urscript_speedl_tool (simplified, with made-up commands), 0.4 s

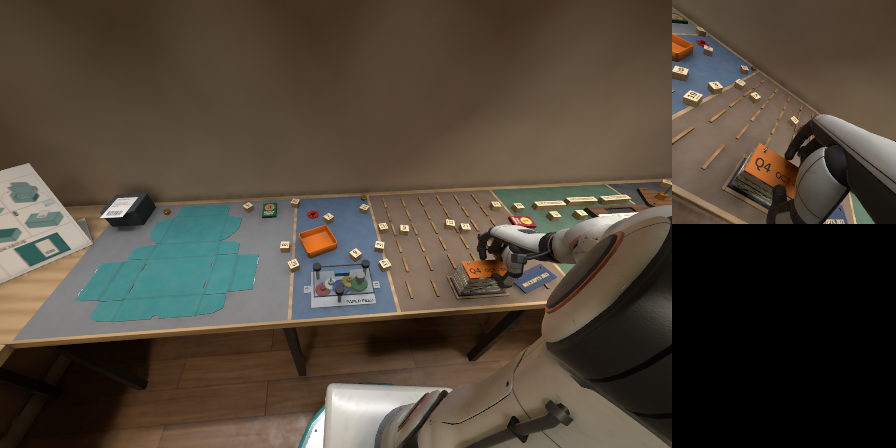R 430 581 421, -2 100 1, -4 -1 100, 29, tips 22 32 158, 23 101 159, 9 64 89, -14 61 79, -31 59 73. Base. Camera 1433, 0 69 72, 100 0 0

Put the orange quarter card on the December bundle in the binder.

speedl(in_tool([0.002, -0.001, 0.006, 0.00, 0.00, 0.00]), a=5)
rq_move(228)
set_thumb([0.000, 0.000, 0.000])
set_index([0.000, 0.000, 0.000])
set_middle([0.000, 0.000, 0.000])
set_ring([0.000, 0.000, 0.000])
set_little([0.000, 0.000, 0.000])
set_base([0.000, 0.000, 0.000])
